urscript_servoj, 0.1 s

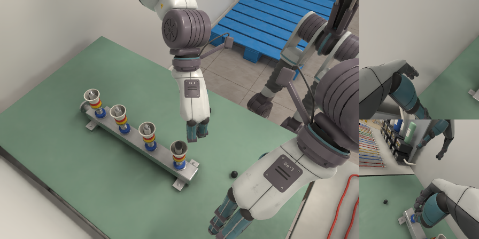R joints 115 38 -113 113 66 -38 36, 643 14 207, 1 -1 -100, 62 78 0, 9, tips 21 41 153, 34 71 155, 9 70 154. L joints 66 43 -34 112 43 -95 39, 729 242 323, 0 0 -100, -100 0 0, 119, tips 21 13 152, 30 -130 154, 6 -130 154. Torso joints 522. Base. Camera 900 271 794, -35 -43 -83, -77 64 -2
servoj([2.0071, 0.6620, -1.9759, 1.9713, 1.1597, -0.6659, 0.6227]) # right
rq_move(236) # right
set_thumb([0.021, 0.041, 0.153]) # right
set_index([0.034, 0.071, 0.155]) # right
set_middle([0.009, 0.070, 0.154]) # right
servoj([1.1567, 0.7528, -0.5877, 1.9517, 0.7449, -1.6579, 0.6848]) # left
rq_move(0) # left
set_thumb([0.021, 0.013, 0.152]) # left
set_index([0.030, -0.130, 0.154]) # left
set_middle([0.006, -0.130, 0.154]) # left
set_torso([0.522])
set_base([0.000, 0.000, 0.0000])

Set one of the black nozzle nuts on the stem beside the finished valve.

servoj([2.0311, 0.7044, -1.9899, 1.9197, 1.2541, -0.6468, 0.5315]) # right
rq_move(255) # right
set_thumb([0.022, 0.051, 0.151]) # right
set_index([0.033, 0.065, 0.153]) # right
set_middle([0.009, 0.066, 0.152]) # right
servoj([1.1515, 0.7529, -0.5901, 1.9495, 0.7434, -1.6547, 0.6845]) # left
set_torso([0.523])
set_base([0.000, 0.000, 0.0001])
